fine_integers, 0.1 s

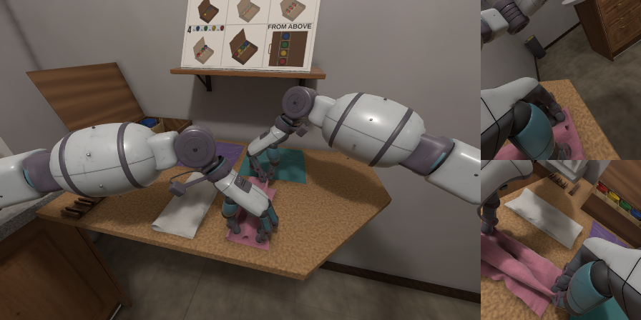R 765 21 952, -1 -16 -99, 6 98 -16, 0, tips 21 46 154, 31 62 155, 6 61 155. L 563 51 920, 2 -1 -100, 7 100 -1, 40, tips 19 -30 152, 30 -90 154, 6 -90 154. Base. Head 10 32. Camera 248 15 1326, 84 14 -52, 17 -99 0
76513,2098,95168,-975,-31272,2542,0,2090,4640,15370,3116,6160,15466,614,6078,15460,56332,5105,92049,1133,31159,-103,3974,1885,-2992,15235,2965,-9026,15435,564,-8987,15405,0,0,0,1700,5506

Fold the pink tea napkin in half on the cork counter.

76769,1100,94568,-1010,-31340,2056,0,2258,6332,14792,2951,5080,15065,619,5606,15173,56231,5151,91912,1122,31185,-51,4018,2169,-2985,15321,2980,-9002,15438,564,-9006,15400,-2,0,-1,1676,5502
